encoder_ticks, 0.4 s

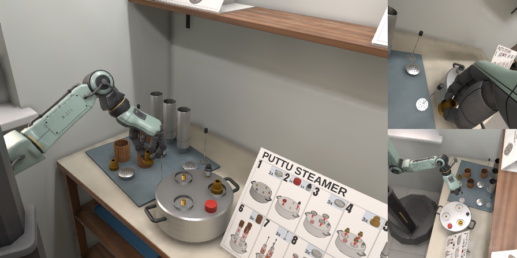R joints 61 -2 116 -29 -90 47, 216 -431 171, 0 -1 -100, -42 -91 1, 13, tips 19 40 148, 31 71 149, 9 73 150, -13 52 68. Torso joints 827. Base. Camera -641 -213 752, 80 -35 -49, -38 -92 3
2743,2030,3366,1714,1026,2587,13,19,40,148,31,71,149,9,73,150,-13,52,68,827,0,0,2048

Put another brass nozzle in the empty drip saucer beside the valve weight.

2885,2014,3406,1952,1140,2189,0,23,69,136,28,57,144,7,56,142,-13,52,68,827,0,0,2048
